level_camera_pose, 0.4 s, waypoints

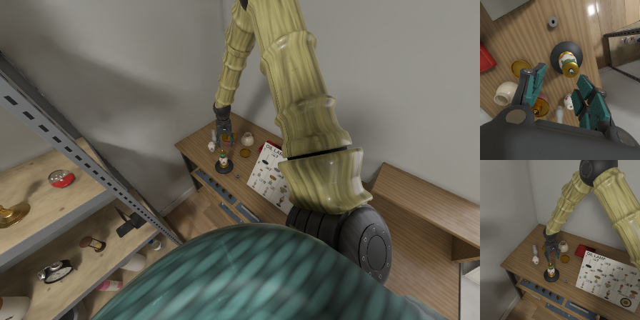R -88 661 699, 0 100 1, -99 0 -16, 58. Base. Head -39 50. Camera 878, 0 76 65, 100 0 0
R478665425500600501401500484058 B500500500 E500500

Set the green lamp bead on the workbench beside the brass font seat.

R473669420499600500401499484058
